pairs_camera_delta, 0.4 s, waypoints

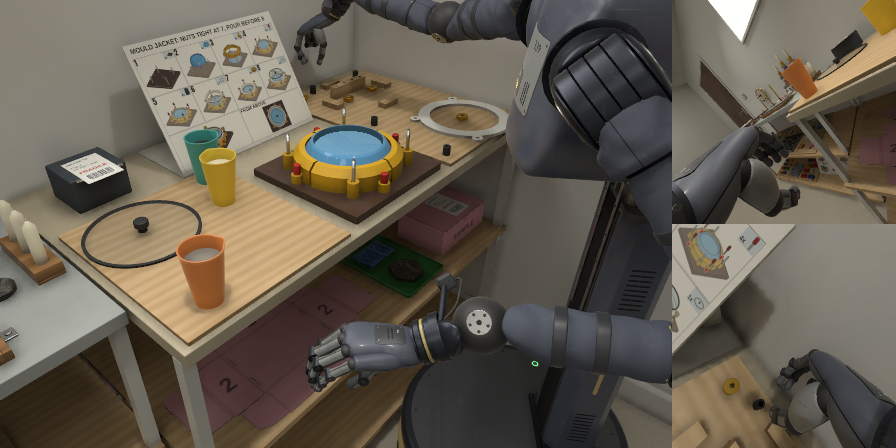R -70 -475 1560, 1 83 56, -93 -20 31, 30, tips 15 24 124, 24 69 126, 6 69 125, -10 41 65, -21 39 59. L 0 216 775, -50 71 50, 87 42 26, 44, tips 15 -18 124, 21 -76 125, 4 -77 125, -12 -77 121, -27 -78 109. Base. Camera 1396, -1 -83 -56

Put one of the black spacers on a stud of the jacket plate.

R: position x=+1 y=+45 z=+32 rotation rx=+0.2 ry=+0.3 rz=+0.4 grip=+1 thumb thumb_x=+0 thumb_y=+0 thumb_z=+0 index index_x=+0 index_y=+0 index_z=+0 middle middle_x=+0 middle_y=+0 middle_z=+0 ring ring_x=+0 ring_y=+0 ring_z=+0 little little_x=+0 little_y=+0 little_z=+0 | L: position x=+0 y=+0 z=+0 grip=+1 thumb thumb_x=+0 thumb_y=+0 thumb_z=+0 index index_x=+0 index_y=+0 index_z=+0 middle middle_x=+0 middle_y=+0 middle_z=+0 ring ring_x=+0 ring_y=+0 ring_z=+0 little little_x=+0 little_y=+0 little_z=+0 | base forward=+0 left=+0 turn_left=+0.0
